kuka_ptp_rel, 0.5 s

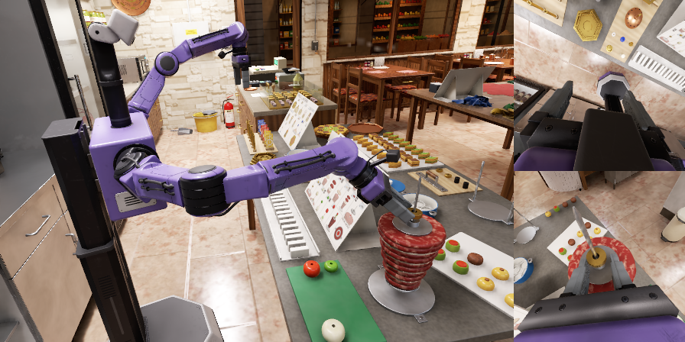R joints 118 69 61 79 40 67 42, 650 -592 262, 60 -48 -64, -63 -78 0, 39. L joints 146 11 7 44 32 -127 42, 577 319 457, 0 0 -100, 0 -100 0, 94. Torso joints 697. Base. Camera 84 -1065 693, 33 85 -42, 92 -39 -6

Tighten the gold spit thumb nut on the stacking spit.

R: PTP_REL {A1 -3.25, A2 -6.62, A3 0.71, A4 -9.21, A5 4.49, A6 -2.77, A7 -1.09}
R: GRIP(38.2)
L: PTP_REL {A1 -0.17, A2 0.00, A3 0.03, A4 -0.29, A5 0.13, A6 -0.17, A7 0.07}
SET_base({forward 0.0, left 0.0, turn_left -0.05})
